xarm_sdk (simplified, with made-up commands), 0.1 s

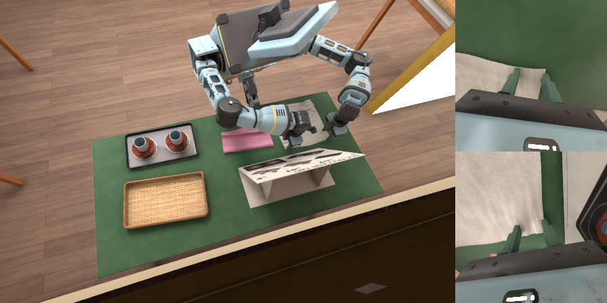R 546 10 13, 0 0 -100, 99 -14 0, 42. L 578 231 13, 0 0 -100, 99 -14 0, 44. Base. Camera 864 -495 999, -36 19 -91, 39 92 4
right.set_servo_cartesian([546.4, 9.6, 13.2, 180.0, 0.0, 81.9])
right.set_gripper_position(322)
left.set_servo_cartesian([577.9, 230.9, 13.3, 179.8, -0.2, 81.8])
left.set_gripper_position(339)
base.move(0.0, 0.0, 0.0)

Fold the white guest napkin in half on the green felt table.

right.set_servo_cartesian([545.3, 9.7, 10.2, 179.9, 0.0, 81.9])
right.set_gripper_position(295)
left.set_servo_cartesian([576.0, 231.0, 10.3, 180.0, -0.2, 81.8])
left.set_gripper_position(294)
base.move(-0.1, -0.2, 0.0)
